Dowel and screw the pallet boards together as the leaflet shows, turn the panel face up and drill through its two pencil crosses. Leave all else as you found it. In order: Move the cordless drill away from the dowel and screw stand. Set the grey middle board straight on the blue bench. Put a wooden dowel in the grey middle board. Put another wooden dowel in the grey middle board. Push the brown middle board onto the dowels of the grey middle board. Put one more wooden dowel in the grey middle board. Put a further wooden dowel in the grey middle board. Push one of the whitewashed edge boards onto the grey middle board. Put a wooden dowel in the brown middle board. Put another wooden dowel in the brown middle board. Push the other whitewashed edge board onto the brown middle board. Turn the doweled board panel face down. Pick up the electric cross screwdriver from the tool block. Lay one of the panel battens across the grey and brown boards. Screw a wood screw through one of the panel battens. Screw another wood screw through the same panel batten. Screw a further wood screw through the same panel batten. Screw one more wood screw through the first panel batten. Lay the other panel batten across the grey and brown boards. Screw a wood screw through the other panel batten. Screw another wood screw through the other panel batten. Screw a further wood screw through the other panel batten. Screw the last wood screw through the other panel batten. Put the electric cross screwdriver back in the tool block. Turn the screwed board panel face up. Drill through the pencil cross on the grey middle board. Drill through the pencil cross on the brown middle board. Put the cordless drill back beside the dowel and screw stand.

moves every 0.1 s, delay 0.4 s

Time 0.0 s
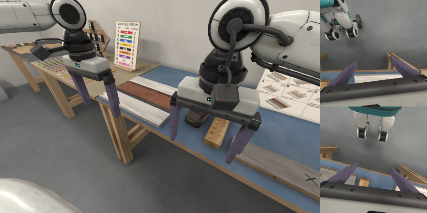C537 R523569300500600500412500547128e585519262 L448567338500600500412500547128e387503294 E528537

hold
E491500
E468499
E436498
E403498
E378497
E364497
E364496
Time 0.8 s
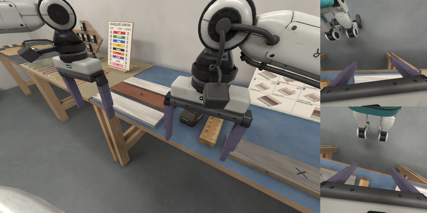C537 R520569301500600500410500543128e584519265 L443567335500600500410500543128e384503289 E525537

E377497
E402498
E437499
hold
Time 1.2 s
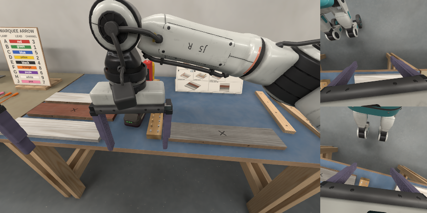C536 R484569303500600500400500497128e557519301 L400567298500600500400500497128e369503230 E498536

hold
hold
hold
hold
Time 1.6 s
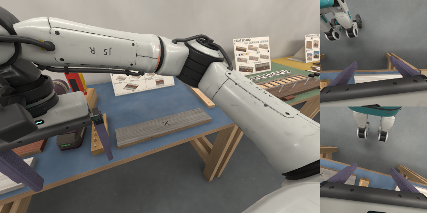C536 R451569287500600500413500450128e517519320 L379567244500600500413500450128e383503169 E470536

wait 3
R500500499499501500500
R500501497499502500500
R501501495498504500500
R501501493497506499500e501498500
R501502492496507499500e502496500
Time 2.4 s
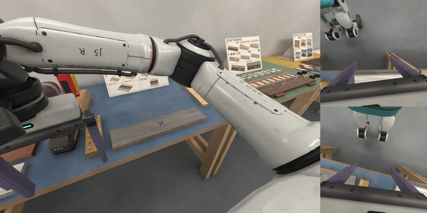C536 R449569286500600500414500448128e514519320 L379567241500600500415500448128e385504166 E469536

R501502490496508499500e501498500
R502501488495510499500e501498500
R501501485494512498500e502497500
R502501484493514498500e501497500
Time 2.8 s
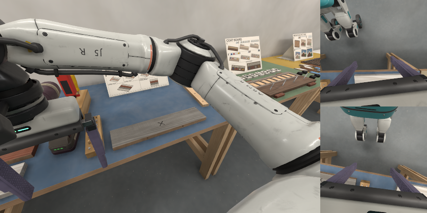C536 R450570284501600496411499455128e514519320 L379567241500600500415500448128e385504166 E469536

R502501483492515497500e501498500
R503501482492516496500e502497500
R502501480491518495500e502497500
R502499478490520494500e502497500
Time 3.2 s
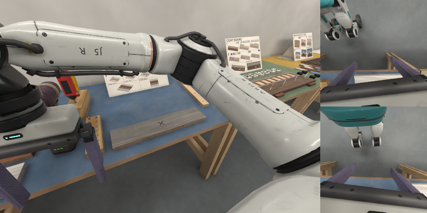C536 R450571278501599488404498471128e515518320 L379567241500600500415500448128e385504166 E469536

R502498477490522493500e503498501
R502497476490523492500e504496501
R502495476489525490500e503495500
R501494476488526488500e503496500
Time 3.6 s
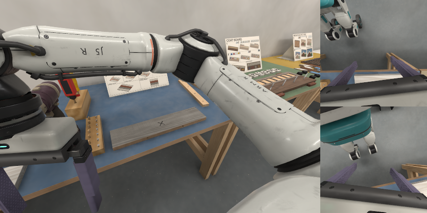C536 R451571269503597474400502497128e516517320 L379567241500600500415500448128e385503166 E469536

R500492475488527487500e503496500
R499491475487529485500e504496501
R498489475487530482500e504496501
R496488477486531480500e503496500
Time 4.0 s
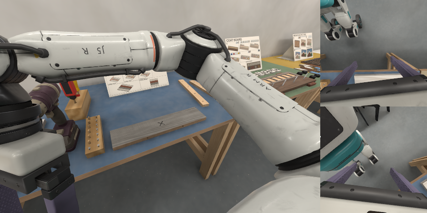C536 R452569259504591458407519532128e517515320 L379567241500600500415500448128e385503166 E469536

R493486478486532479500e505495500
R491484480486533477500e505495500
R490483481485533474500e505495501
R488483483483534472500e505495501
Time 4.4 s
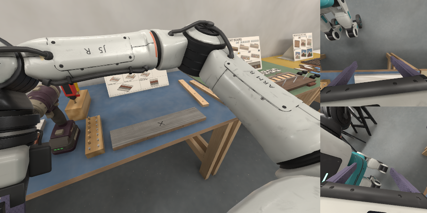C536 R452565248502580440438548562128e518513320 L379568241500600500415500448128e385504166 E469536

R485482486482534470500e505495500
R483482490481534467500e505495500
R481481492479534464500e505495500
R480482495476534461500e506495500
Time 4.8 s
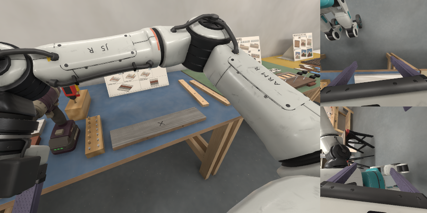C536 R447558239495565424496576565128e520510320 L379567241500600500415500448128e385504166 E469536

R479483499474534457500e506495500
R480485503472532456500e506494500
R483489506470528459500e506496501
R484492509471524462500e506497501
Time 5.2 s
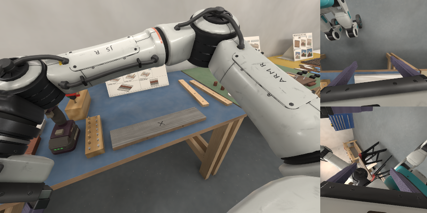C536 R439550234480545413564573524128e522507320 L379567241500600500415500448128e385503166 E469536

R484495512472522465500e505497501
R481499516473522469500e505497501
R476503522475524472500e504497500
R467507532479527473500e503497499
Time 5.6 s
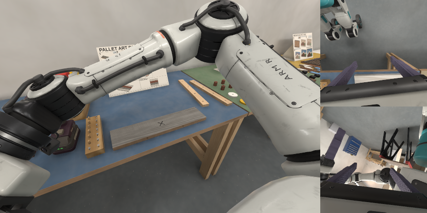C536 R431544236461525411592515464128e525505320 L379567241500600500415500448128e385503166 E469536

R459513543485531475500e501496498
R456517550492532478500e499495497
R461517551499530482500e497495496
R468512552505527486500
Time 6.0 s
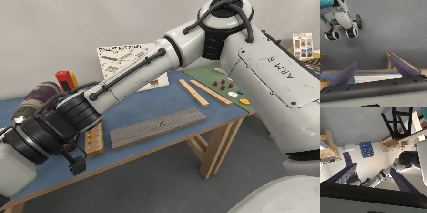C536 R421544245439514422567455440128e527504320 L379568241500600500415500448128e385504166 E469536

R476508548508523488500
R482504545508522488500
R488501543507521489500e496497496
R494499541507520489500e497499498
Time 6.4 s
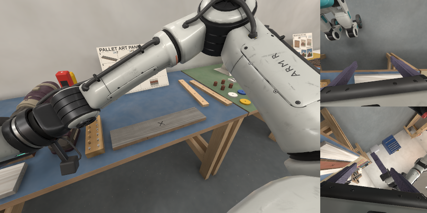C536 R404551267416531454517435426128e526501318 L379568241500600500415500448128e385504166 E469536

R500498541506519489500e496497496
R506497537506518489500e496494494
R511497533505517488500e496494494
R515496529504516488500e496495495
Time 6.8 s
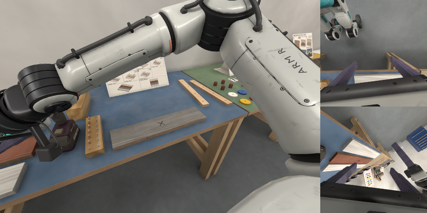C535 R397553283414548483484442420128e524499316 L379567241500600500415500448128e385503166 E469536

R519496525504515488500e496495495
R521495521504514488500e496495494
R523493519503514489500e497495494
R525491515503512489500e498495495
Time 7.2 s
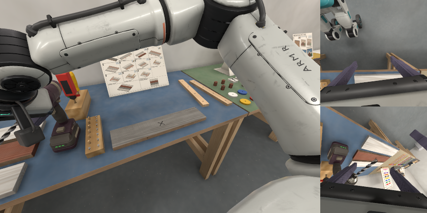C536 R400553301425564512449455427128e523497314 L379567241500600500415500448128e385504166 E469536

R526490514503511489500e499494495
R526489512503510490500e499494495
R526489511503508490500e500495496
R525487510503507491500e501495497
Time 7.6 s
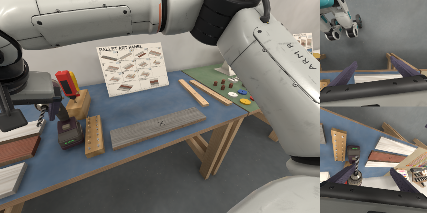C536 R410551310441575529428468439128e522495312 L379567241500600500415500448128e385503166 E469536

R524488507502506492500e502495497
R523488506502505492500e502496497
R522488506501505493500e502497498
R520488505501504494500e503496499
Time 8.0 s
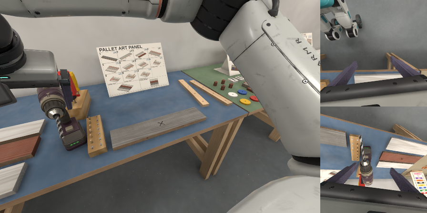C536 R420546315456581538417480448128e522493311 L379567241500600500415500448128e385504166 E469536

R518489504501503494500e503496499
R516490503501502495500e502497498
R513492502501502496500e502498499
R510494502500502497500
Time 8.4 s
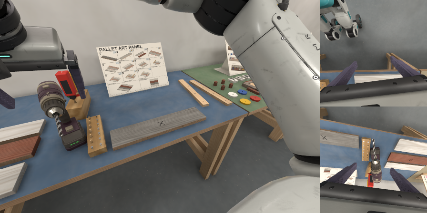C536 R431540317469585543411491455128e523492310 L379567241500600500415500448128e385504166 E469536

R507496501500501498500
R505497501500501498500
hold
hold
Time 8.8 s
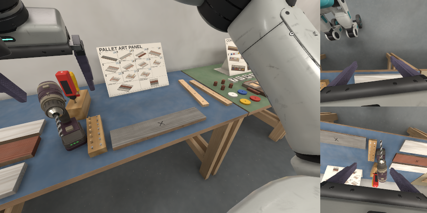C536 R438536319477586545409498458128e524490310 L379568241500600500415500448128e385504166 E469536

hold
R510519503500500500460
R519538506500500500460
R521545507500500501460
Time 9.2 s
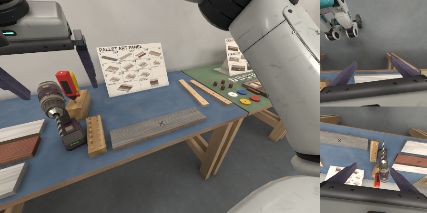C536 R440535319480587546409500459128e525490309 L379568241500600500415500448128e385504166 E469536

R518545504
R512547500500500499464e507515512
R504548498499500499500e498515508
R494546495
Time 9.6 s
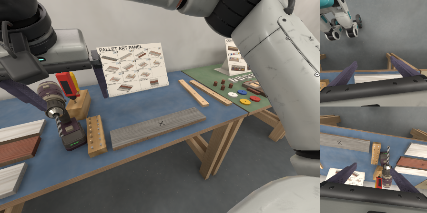C535 R444543321480587546409500459128e529493314 L379568241500600500415500448128e385504166 E469536

R485545493
R479544495
R477540498501499500500
R487527502
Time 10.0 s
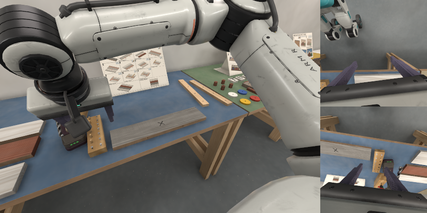C536 R449566321479587546409500459084e532500320 L379567241500600500415500448128e385504166 E469536

hold
R500505505
hold
hold
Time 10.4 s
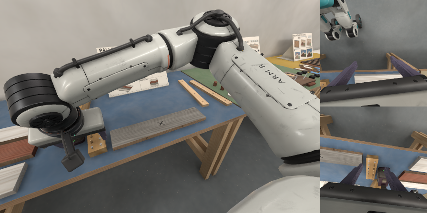C535 R440583318477587545409498458083e522509321 L379567241500600500415500448128e385504167 E469536

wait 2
R501506508501501498485
R500509512e497501499
R500512516502502497500
R499511516502501497500
R500510515
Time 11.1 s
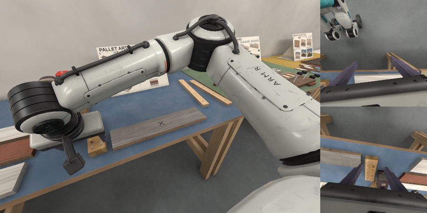C535 R440584318477586545409498458083e521510321 L379567241500600500415500448128e385504166 E469536

R500510515
R499509516502502497500
R500511518502502497500
R500514516501502497500
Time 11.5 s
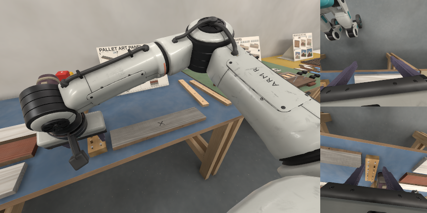C535 R439587322477586545410499456068e521511321 L379567241500600500415500448128e385504166 E469536

R500516513
R500518510
R501520508
R501521507
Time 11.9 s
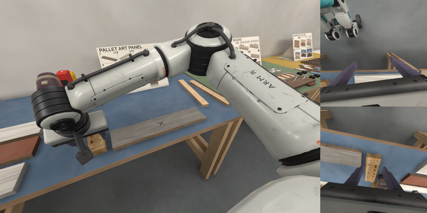C535 R438589326477586545411500455068e522513322 L379567241500600500415500448128e385504166 E469536

R501519506501502498460
R501512505500502499460
R500504503500502499460e496499498
hold
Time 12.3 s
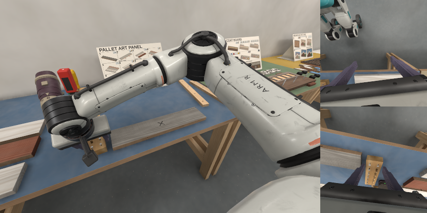C535 R438596328478586545411501455068e521517323 L379567241500600500415500448128e385504166 E469536

R501500501500501499460
R501500502499501499490
R501500501500501499490
R500500500500500500490
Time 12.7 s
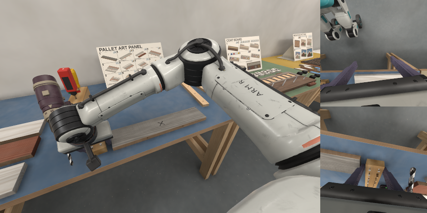C536 R438601329478586546410501456068e519519323 L379567241500600500415500448128e385503166 E469536

hold
hold
hold
hold
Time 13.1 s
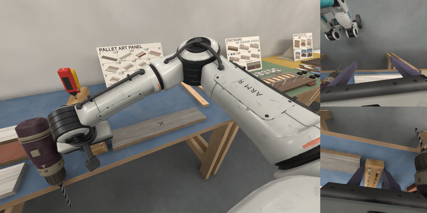C536 R438601330480586547410502457060e519519323 L379568241500600500415500448128e385504166 E469536

hold
R500500500500500499512
hold
hold
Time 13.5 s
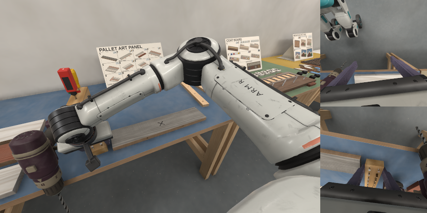C536 R438601330479586547410502457060e519519323 L379568241500600500415500448128e385504166 E469536

hold
hold
hold
hold
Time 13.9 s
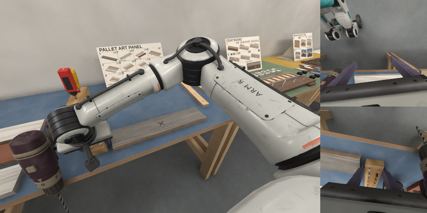C536 R438601330480586547410502457063e519519323 L379568241500600500415500448128e385504166 E469536

hold
R500499500
R500495500
R501491501
